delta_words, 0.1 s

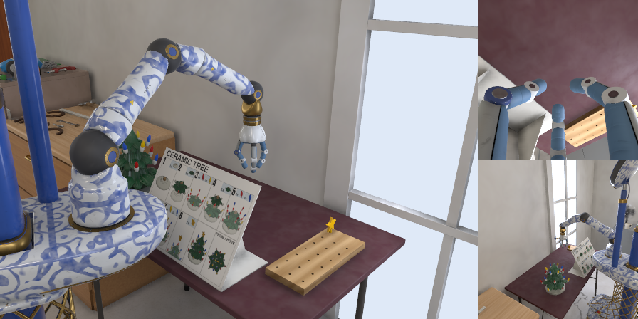R 50 579 1398, 2 100 0, 91 -2 -42, 36, tips 0 -26 147, 23 13 147, -22 13 147. Base. Camera 1514, 0 37 93, 100 -1 0

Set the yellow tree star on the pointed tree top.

R right 44 down 14 near 25 tipaway 1 cw 4 tipright 2 open 1t500501500i500500500m499501500 B500500500
